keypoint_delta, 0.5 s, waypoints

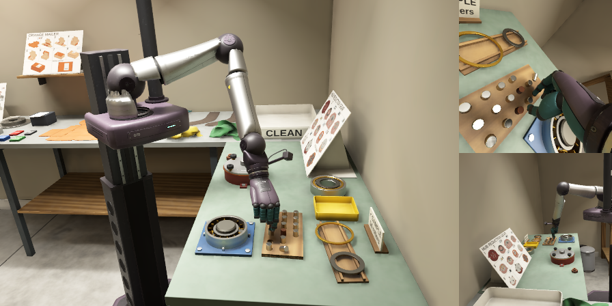R 89 564 852, 0 100 0, 21 0 -98, 13, tips 15 27 124, 15 67 126, 7 43 74, -9 41 66, -21 39 60. Base. Camera 1461, -2 37 93, 100 6 0

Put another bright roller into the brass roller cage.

R500516498502499492499499508t500505500i500493500m500500500r500500499l500500500 B500500500
